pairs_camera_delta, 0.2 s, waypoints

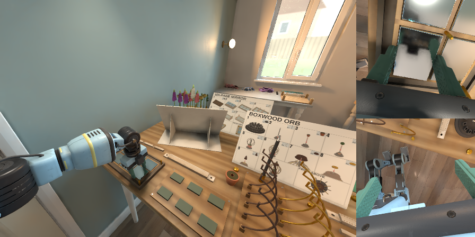R 317 100 112, 0 90 44, 100 4 -8, 110. L -193 256 604, 4 87 49, 57 -42 71, 55. Base. Head 5 26. Camera 515, 0 -90 -44

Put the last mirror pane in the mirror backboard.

L: position x=+0 y=+0 z=+0 grip=+15
